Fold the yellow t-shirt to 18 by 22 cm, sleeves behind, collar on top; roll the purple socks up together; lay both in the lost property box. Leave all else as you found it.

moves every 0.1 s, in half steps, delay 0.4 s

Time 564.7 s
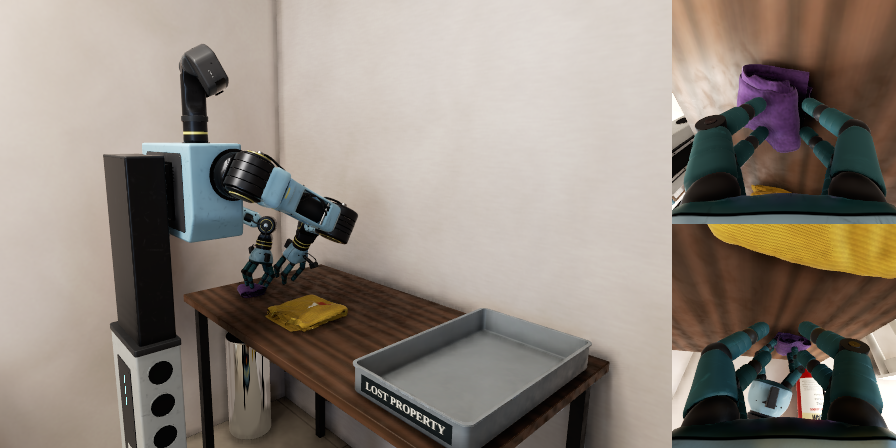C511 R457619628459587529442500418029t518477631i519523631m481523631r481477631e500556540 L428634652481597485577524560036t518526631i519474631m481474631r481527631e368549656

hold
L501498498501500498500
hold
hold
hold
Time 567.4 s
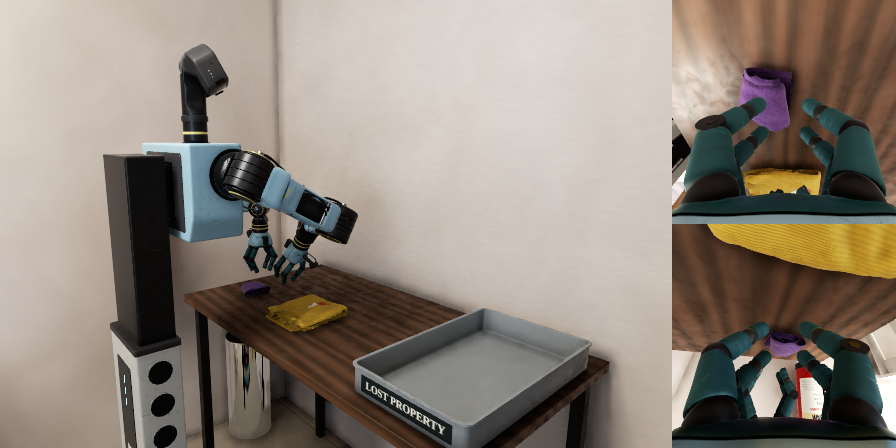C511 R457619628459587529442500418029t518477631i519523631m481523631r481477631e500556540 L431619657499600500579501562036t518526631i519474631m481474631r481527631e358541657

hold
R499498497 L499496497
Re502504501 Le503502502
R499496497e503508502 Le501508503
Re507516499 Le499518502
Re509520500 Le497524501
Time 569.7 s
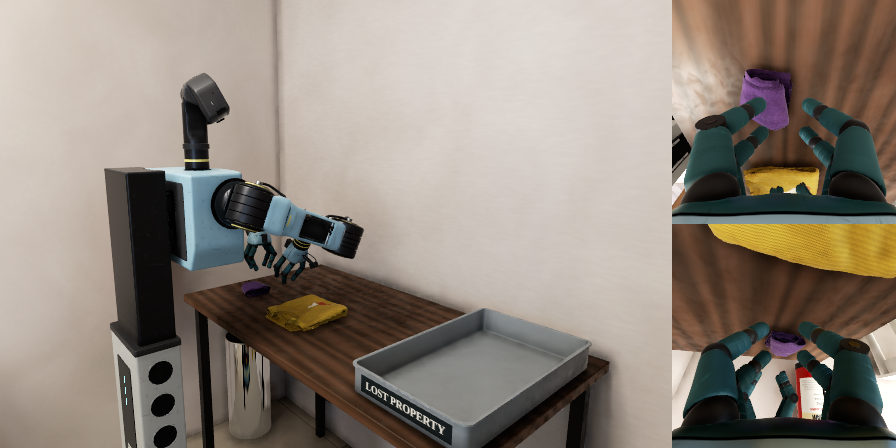C511 R457618628459587529442500418029t518477631i519523631m481523631r481477631e504566540 L430617658500600500579500561036t518526631i519474631m481474631r481526631e354551657

R476498473 L475498475 B514501500
R475500472 L475498472 B515501500
R474500474 L476498473 B514502500
R477500476 L477500476 B512502500
R480500479 L480500479 B510501500
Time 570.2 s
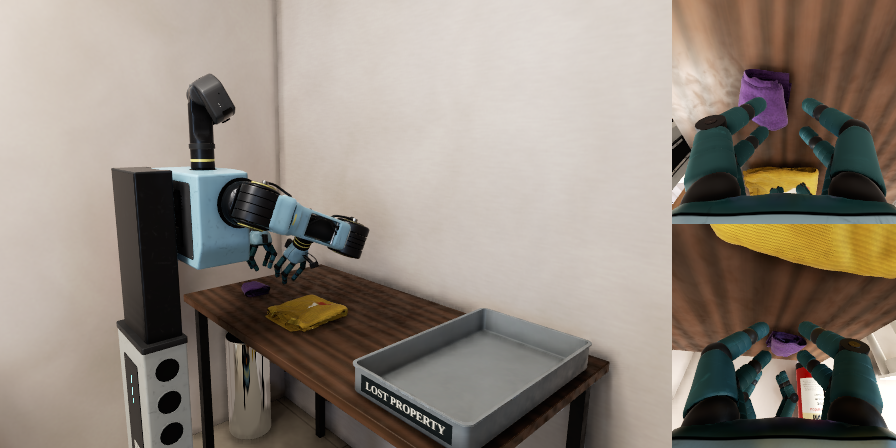C511 R457618629459587529442500418029t518477631i519523631m481523631r481477631e509566541 L431617658501600500579499561036t518526631i519474631m481474631r481526631e355550660

R483498481 L482498483 B508500500
R489498487 L489498487 B505500500
L496498491
hold
hold
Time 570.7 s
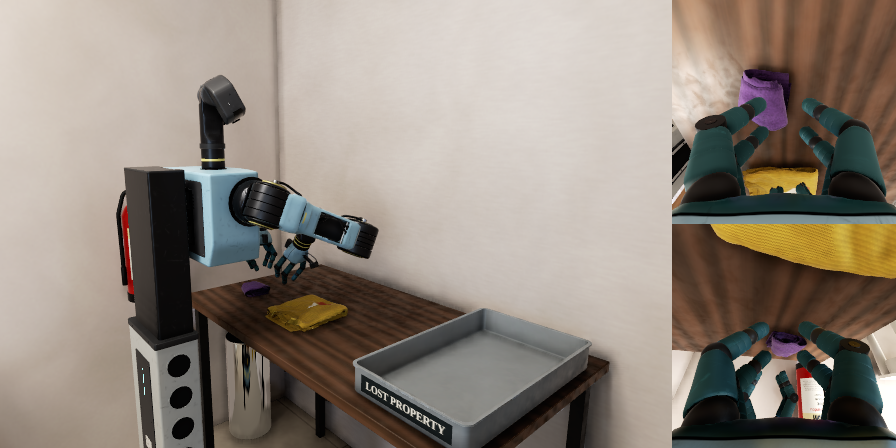C511 R457619629460587529442500418029t518477631i519523631m481523631r481477631e514567544 L431617658501600500579499562036t518526631i519474631m481474631r481526631e355548663

hold
hold
R499498497t500493500i500507500m500507500r500493500 L502496504
R498498496500502500500t500481500i500519500m500519500r500481500 L504492509
R492498498500504500500t500470500i500530500m500530500r500470500 L508488518
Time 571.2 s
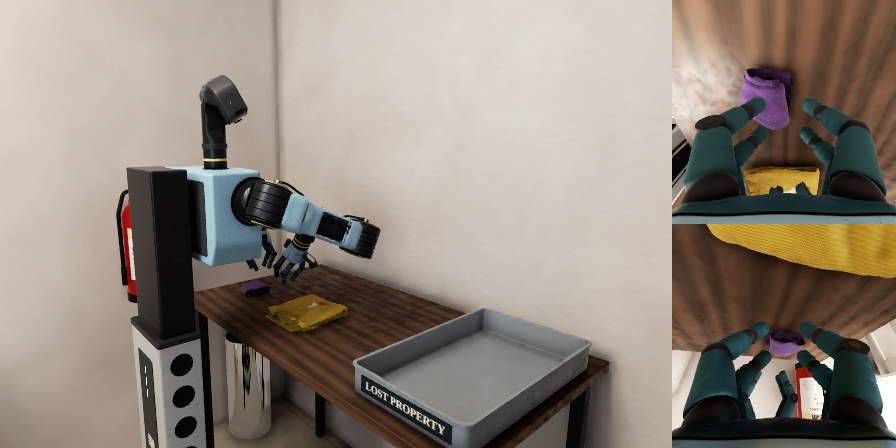C511 R456618628459587529442500418029t518477631i519523631m481523631r481477631e516567545 L430617658501600500579499561036t518526631i519474631m481474631r481526631e355547663

R489498499500506500500t500469500i500534500m500534500r500466500 L511486525
R489498499500506500500t500477499 L513484530
R488498500500506500500 L512484532
R486498501500506500500 L512484532
R483498502500506500500 L513484530
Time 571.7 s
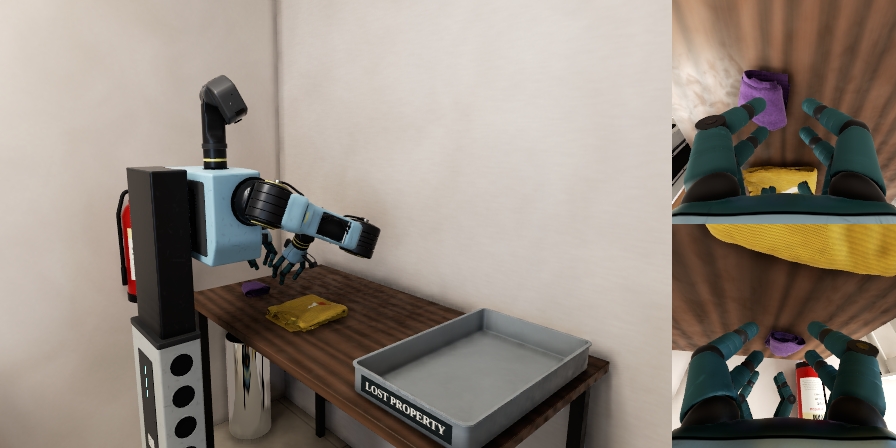C511 R456618628460587529441500419060t518461632i519537632m481537632r481463632e515567545 L431616659500600500579500562036t518526631i519474631m481474631r481526631e356547663

R482498504500506500500 L513484530
R482500504499508497500 L513484530
R481500505499508497500 L512484532
R477498508500508500500 L514486533
R473498510500510500500 L514488533502500501500
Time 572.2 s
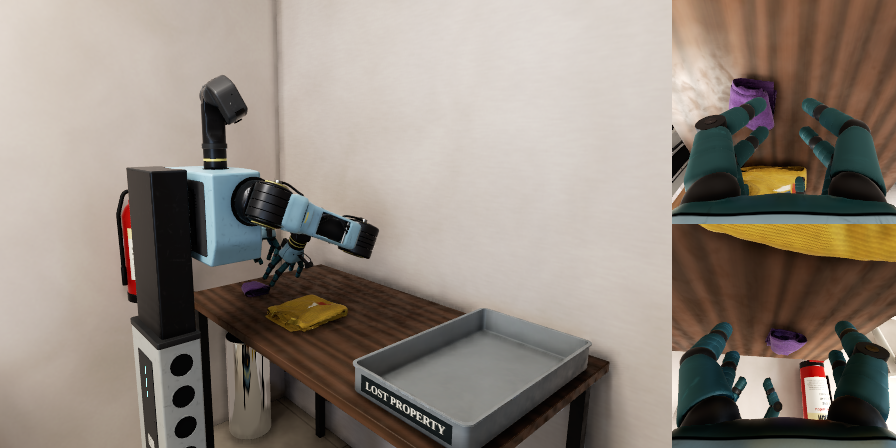C511 R453618629461587531438500422107t518438631i519562631m481562631r481438631e514568546 L434613667500600500579500562036t518526631i519474631m481474631r481526631e358548664

R471498511500512500500 L514490531
R469500514498512499500 L514492528
R468502516498512499500 L513492526
R467504518498512499500 L512494523
R467506518499512497500 L509494521
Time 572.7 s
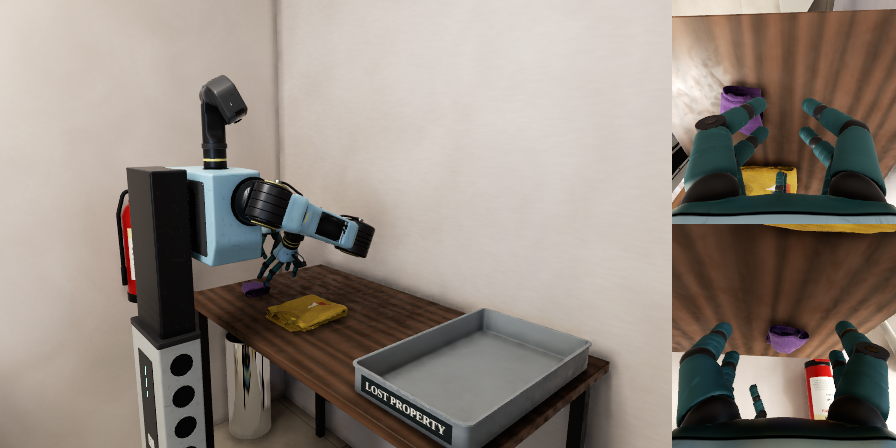C511 R449618631464587533433500426108t518438631i519562631m481562631r481438631e512568549 L437610674500600500579500561036t518526631i519474631m481474631r481526631e361548666

R469506519499512497500 L508496518
R469506519501510498500 L507496516
R469508522500510500500 L508496514
R469508522500508500500 L506496513500500500500
R468508521500508500500 L506496510
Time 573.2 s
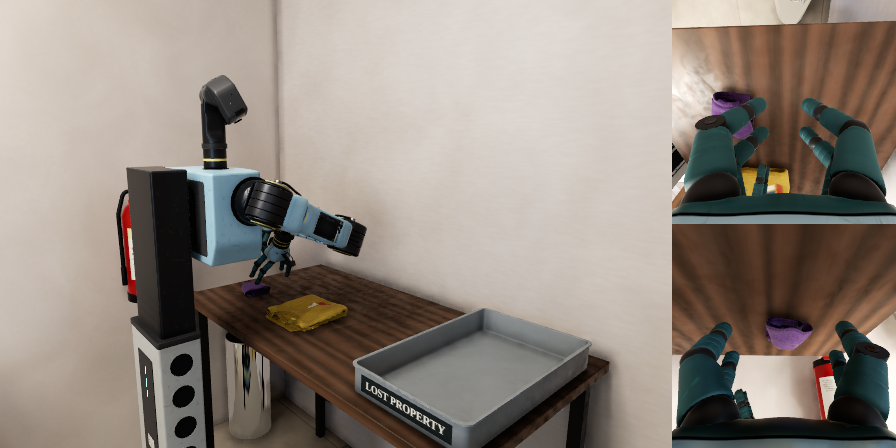C511 R442619635468588534426499432108t518438631i519562631m481562631r481438631e507569555 L439609681500600500579500561036t518526631i519474631m481474631r481526631e364549667

R470506520501508498500 L506496510
R470508520501510498500 L505496507
R471508518499508497500 L506498506
R475506516500506500500
R482504511500504500500 L502498501
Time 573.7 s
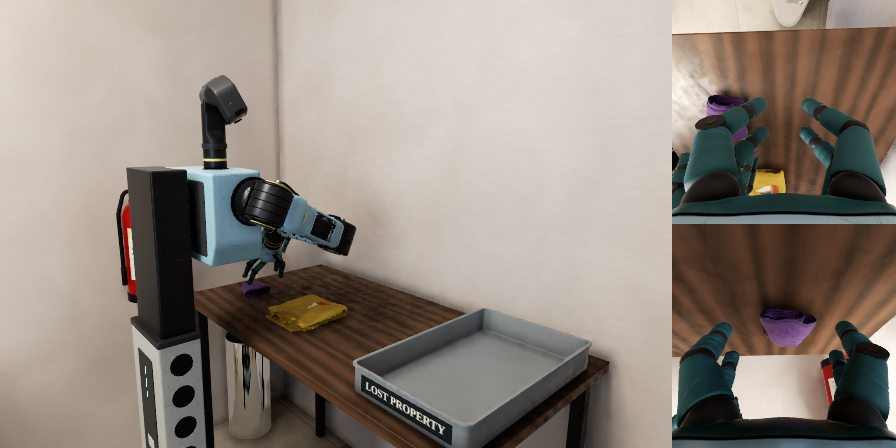C511 R435621640471589536422499438108t518438631i519562631m481562631r481438631e500569561 L441609685500600500579500561036t518526631i519474631m481474631r481526631e366550667

R490500506
L501498498
R499498497
hold
hold
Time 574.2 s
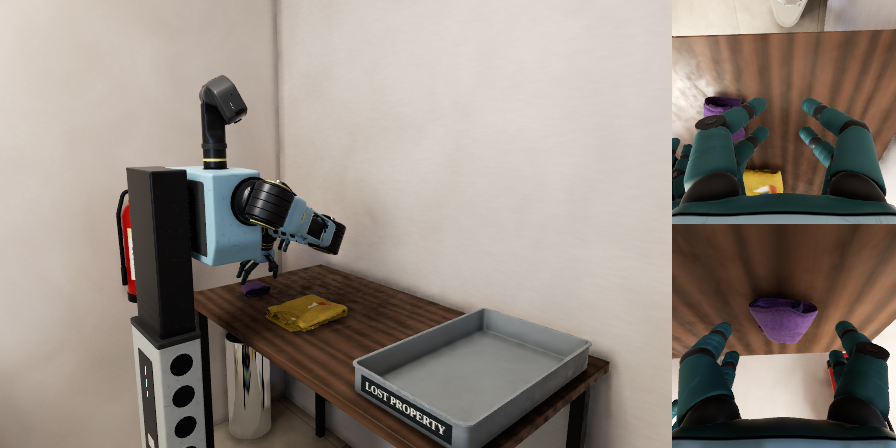C511 R429623644474589537418500442108t518438631i519562631m481562631r481438631e493570565 L442609686500600500579500561036t518526631i519474631m481474631r481526631e368550668

Re502490505
Re506476510
Re508464514
R498502499
R496506502
R493514505500502500500
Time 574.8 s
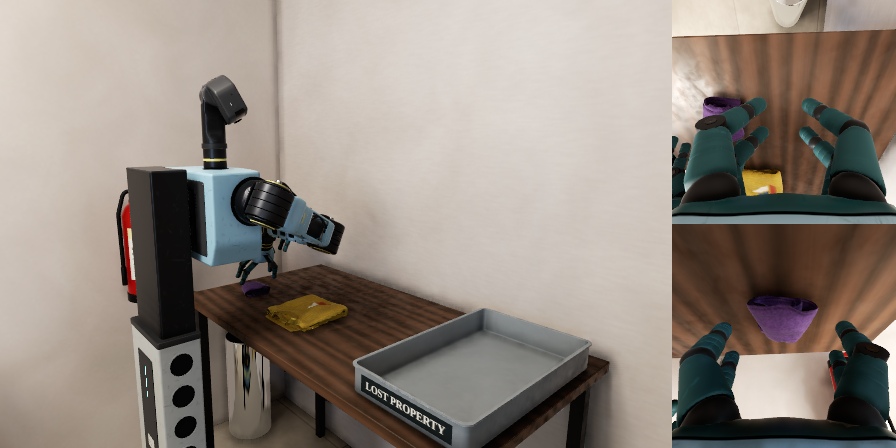C511 R429623645474589537418500442108t518438631i519562631m481562631r481438631e493570565 L442609687500600500579500561036t518526631i519474631m481474631r481526631e368551668

R489520507
R488526509
R490528510
R491530508
R491528508
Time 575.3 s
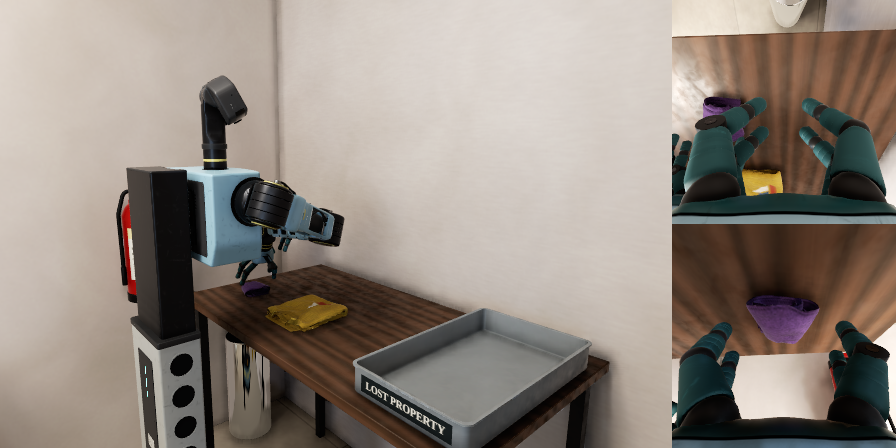C511 R428624646474589537418500443108t518438631i519562631m481562631r481438631e493566568 L442609687500600500579500561036t518526631i519474631m481474631r481526631e368551668

R491530508
R492530507
R493526505
R496520502
R497512501e491498504
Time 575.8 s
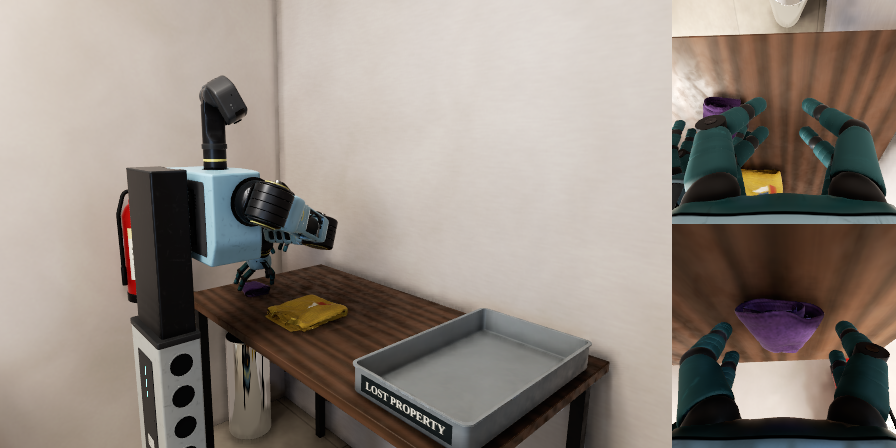C511 R426631648474589537418500443108t518438631i519562631m481562631r481438631e488568569 L442609687500600500579500561036t518526631i519474631m481474631r481526631e368551668

hold
hold
hold
Rt500505500i500496500m500496500r500504500
hold
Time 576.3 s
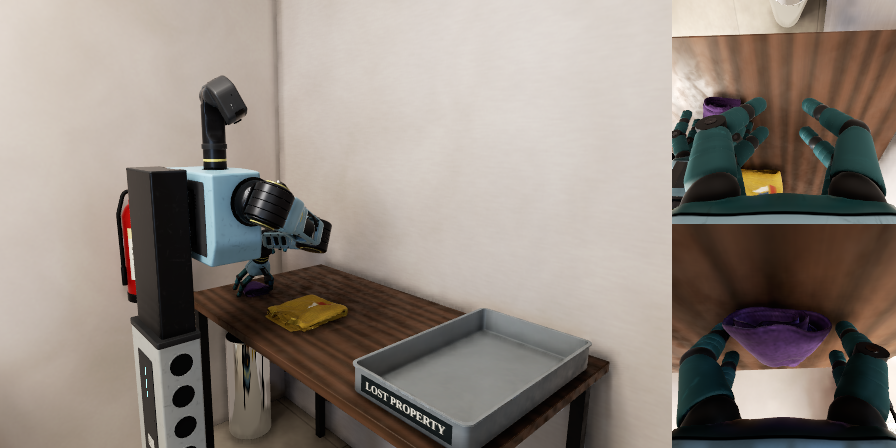C511 R424636650474589537418500443108t518438631i519562631m481562631r481438631e484570569 L442609687500600500579500561036t518526631i519474631m481474631r481526631e368551668

Rt500505500i500496500m500496500r500504500
Rt500504500i500496500m500496500r500504500
Ri500496500m500496500r500504500
Ri500498500m500498500r500502500
Rt500508501i500489501m500489501r500511501
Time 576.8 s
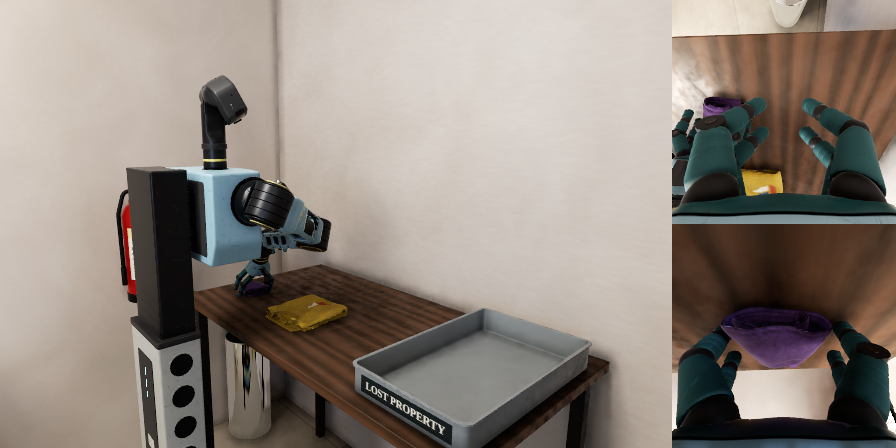C511 R424636650474589537418500443099t518443631i519558632m481558632r481442631e484570570 L442609687500600500579500561036t518526631i519474631m481474631r481526631e368551668

Rt500504501i500496501m500496501r500504501
Rt500509501i500488501m500488501r500513501
Rt500496499i500504499m500504499r500496499
hold
hold
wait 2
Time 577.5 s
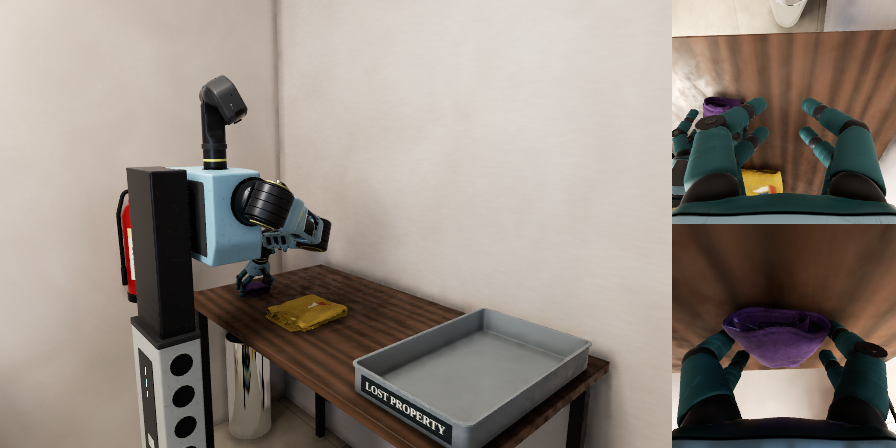C511 R424636650474589537418500443082t518451632i519549633m481549633r481451632e484570570 L442609687500600500579500561036t518526631i519474631m481474631r481526631e368551668

hold
Rt500506501i500496500m500496500r500504500
hold
Rt500506500r500504500
Rt500504500i500496500m500496500r500504500
Ri500496500m500496500r500504500
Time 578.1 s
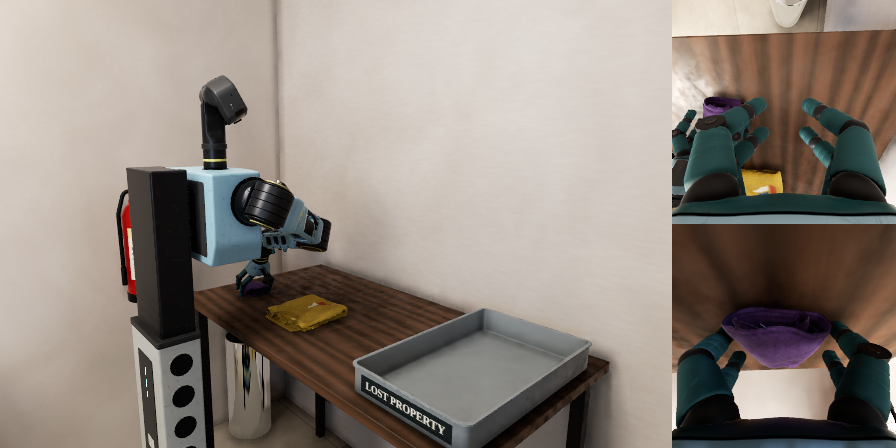C511 R424636650474589537418500443091t518446631i519554631m481554631r481446631e484570570 L442609687500600500579500561036t518526631i519474631m481474631r481526631e368551668

Rt500504500i500493500m500493500r500507500
Rt500511500i500483500m500483500r500517500
Rt500517499i500474498m500474498r500526498
Ri500480498m500480498r500520498
Rt500512499i500487498m500487498r500514498
Rt500510499i500493499m500493499r500507499
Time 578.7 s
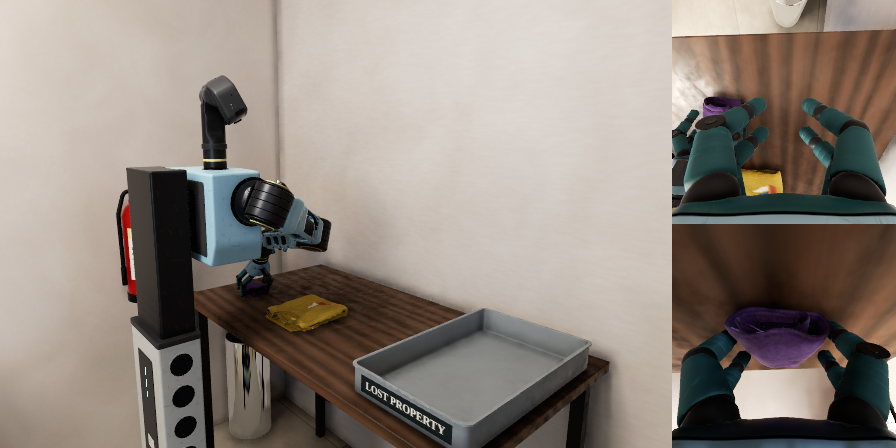C511 R424636650474589537418500443077t518454631i519547631m481547631r481453631e484570570 L442609687500600500579500561036t518526631i519474631m481474631r481526631e368551668

Rt500507500i500497500m500497500r500503500
hold
Rt500502500
hold
Rt500501500i500500501m500500501r500500501
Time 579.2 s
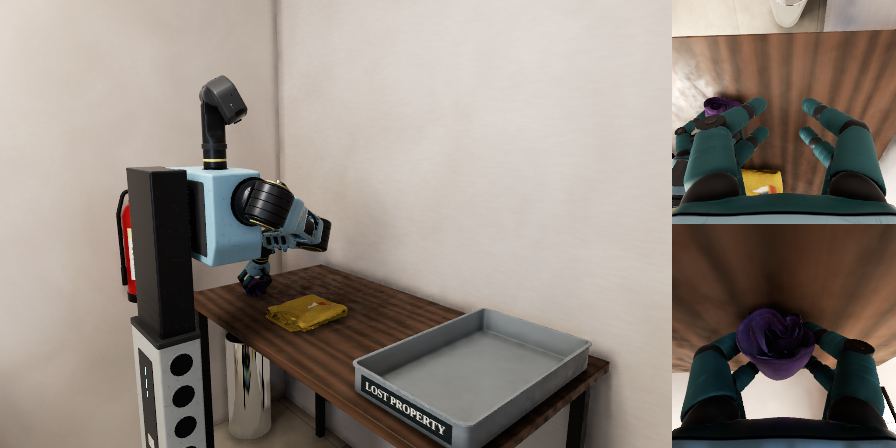C511 R424636650474589537418500443035t518473630i519524630m481524630r481477630e484570570 L442609687500600500579500561036t518526631i519474631m481474631r481526631e368551668

Rm500501501r500499501
Ri500501501
hold
hold
Rt500495500i500505500m500505500r500495500
Rt500488500i500511500m500511500r500489500
Rt500486500i500513500m500513500r500486500
hold
Rm500506500
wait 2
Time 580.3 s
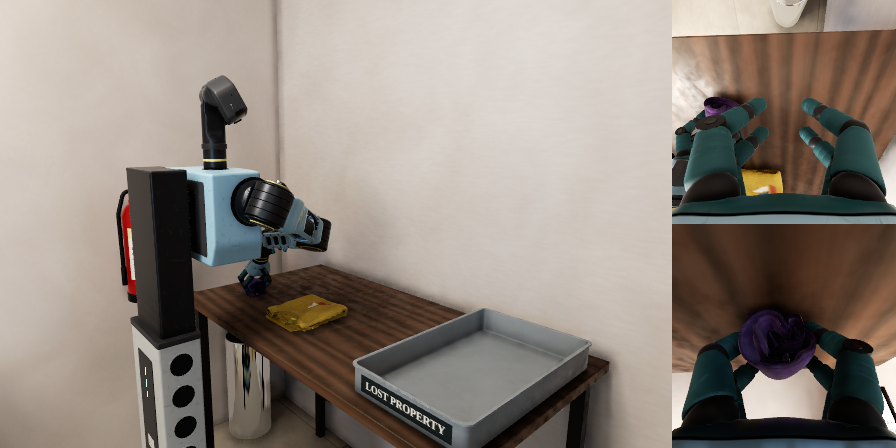C511 R424636650474589537418500443039t518473631i519528631m481527631r481473631e484570570 L442609687500600500579500561036t518526631i519474631m481474631r481526631e368551668

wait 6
Rt500510500i500490500m500490500r500510500
Rt500512500i500488500m500488500r500512500
Rt500512500i500488500m500488500r500512500
Rt500502500i500496499m500496499r500504499
Rt500505499i500491498m500491498r500509498
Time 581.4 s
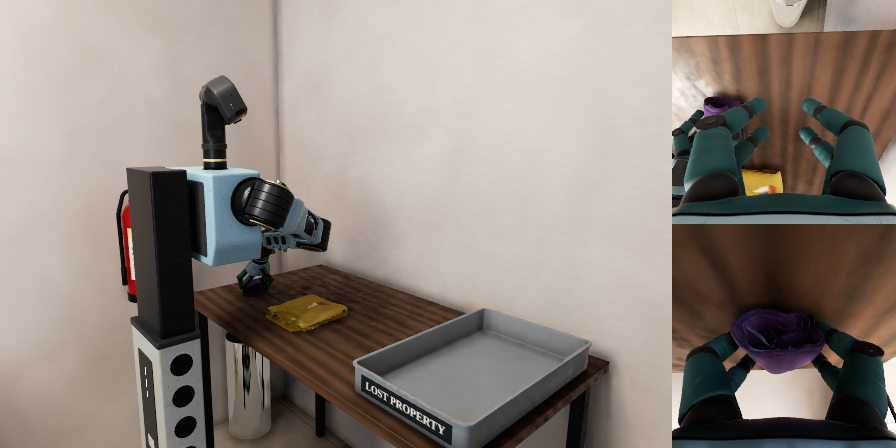C511 R424636650474589537418500443058t518463631i519537631m481537631r481462631e484570570 L442609687500600500579500561036t518526631i519474631m481474631r481526631e368551668

Rt500507499i500489498m500489498r500511498
Ri500490498m500490498r500510498
Rt500506499i500492498m500492498r500507499
Ri500496500m500496500
Rt500502500i500498500m500499500r500501500
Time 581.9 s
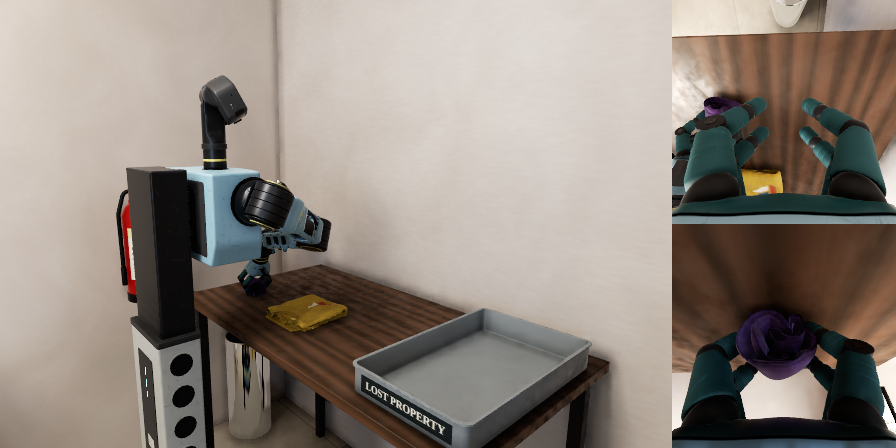C511 R424636650474589537418500443033t518475630i519525630m481524630r481475630e484570570 L442609687500600500579500561036t518526631i519474631m481474631r481526631e368551668

Rt500501501i500500501m500501501r500500501
Rt500500501r500499501
Ri500501501m500501501
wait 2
R500494496
R502488497r500500501
R503480495
R503474495
R504470493
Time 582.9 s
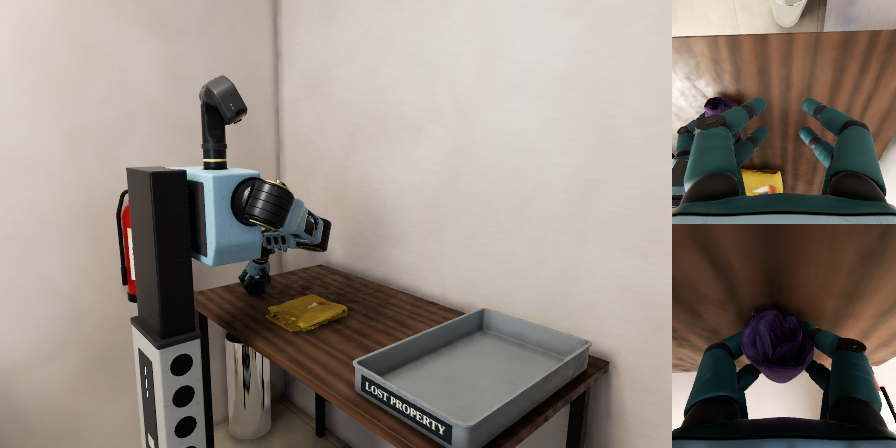C511 R424636650474589537418500443023t518480631i519520631m481519631r481481630e484570570 L442609687500600500579500561036t518526631i519474631m481474631r481526631e368551668

R505468491
R505468491
R507470492500502500500
R509470492
R510472490500504500500
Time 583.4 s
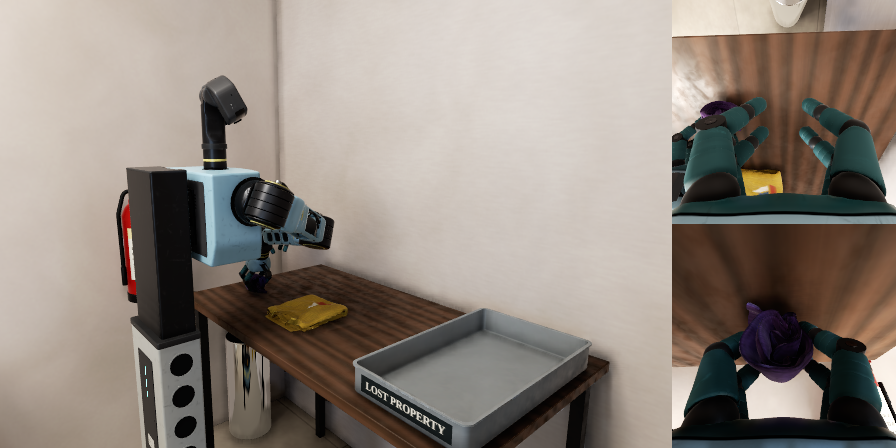C511 R425632649474589538418500443023t518480631i519520631m481519631r481480631e486568570 L442609687500600500579500561036t518526631i519474631m481474631r481526631e368551668

R513472489
R513472489
R513472489500502500500
R516474488
R516476488500504500500
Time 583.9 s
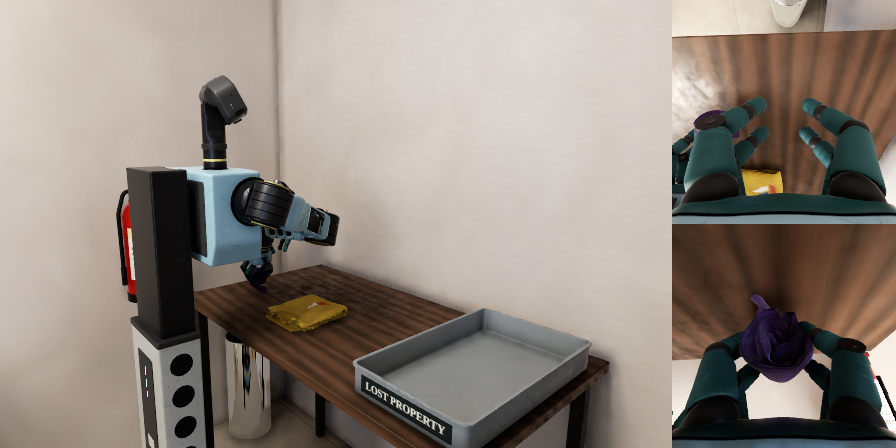C511 R427625648475589538417500445023t518480631i519520631m481519631r481480631e490565569 L442609687500600500579500561036t518526631i519474631m481474631r481526631e368551668

R516476488
R513482489
R510486490500502500500
hold
hold
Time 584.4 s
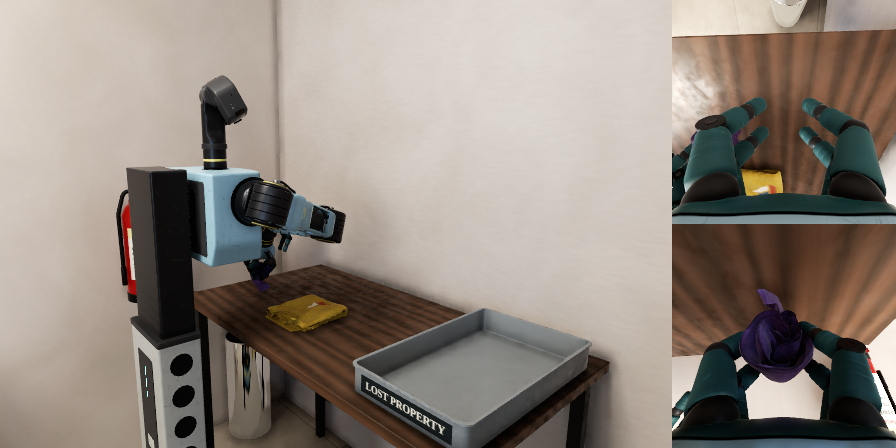C511 R431620646476589539416500446023t518480631i519520631m481519631r481480631e494563568 L442609687500600500579500561036t518526631i519474631m481474631r481526631e368551668

hold
hold
hold
hold
hold
